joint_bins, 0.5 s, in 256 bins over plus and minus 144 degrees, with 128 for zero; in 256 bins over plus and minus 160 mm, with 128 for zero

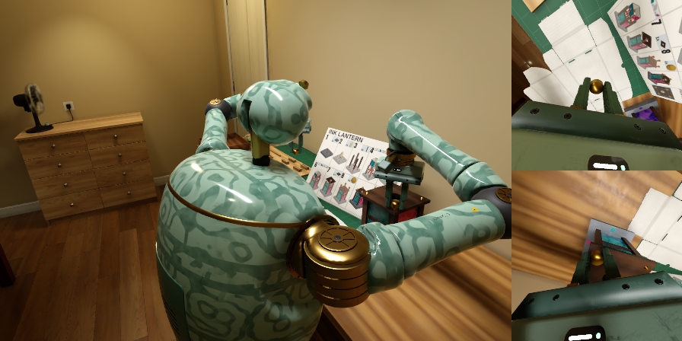R joints 106 21 -74 98 148 -137 -76, 474 -66 223, 0 -1 -100, -43 90 -1, 23. L joints 143 61 -123 90 149 -117 105, 500 406 244, -1 0 -100, 66 -75 0, 24. Torso joints 256. Base. Camera -220 -542 660, 45 80 -39, 86 -51 -6

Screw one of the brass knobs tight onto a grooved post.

127 128 130 128 128 126 76 0 128 128 128 128 128 128 128 0 128 128 128 128
